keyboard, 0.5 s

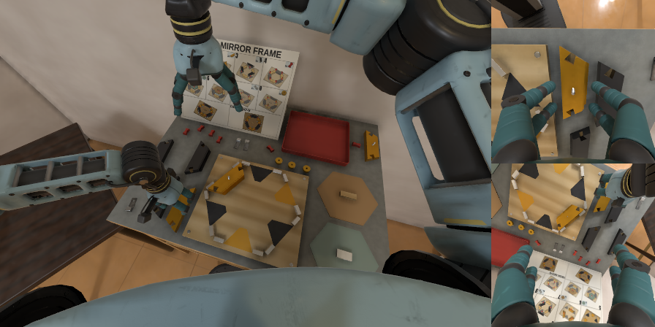R -81 283 334, 0 100 0, -100 0 -9, 112, tips 19 -66 131, 19 66 131, -19 66 131, -19 -66 131. L -203 535 196, 0 100 0, -96 0 29, 49, tips 19 33 131, 19 -32 131, -19 -33 131, -19 33 131. Base. Head -5 58. Camera 587, 0 85 53, 100 0 0

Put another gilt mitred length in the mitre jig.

L> f12 s1 x1
